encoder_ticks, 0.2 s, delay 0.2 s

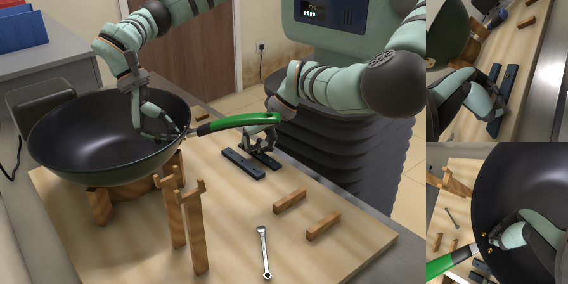R joints 62 41 -49 84 119 -90 108, 497 -48 1006, -51 72 -46, 62 -6 -78, 0, tips 13 37 104, 18 44 105, 4 43 105. L joints 79 29 -104 127 48 -92 121, 308 -7 875, 6 9 -99, -81 59 1, 0, tips 15 -28 90, 16 -44 91, 5 -36 58. Torso joints 301. Base. Camera 831 484 1397, -52 -65 -56, -75 66 -7
2756,2514,1495,3004,3400,1025,3279,0,13,37,104,18,44,105,4,43,105,2942,2373,867,3496,2598,998,3428,0,15,-28,90,16,-44,91,5,-36,58,301,0,0,2048

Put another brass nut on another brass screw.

2756,2513,1494,3006,3399,1027,3280,0,13,41,102,17,41,104,4,43,105,2942,2374,867,3496,2597,998,3428,0,15,-31,88,16,-40,89,6,-37,54,301,0,0,2048
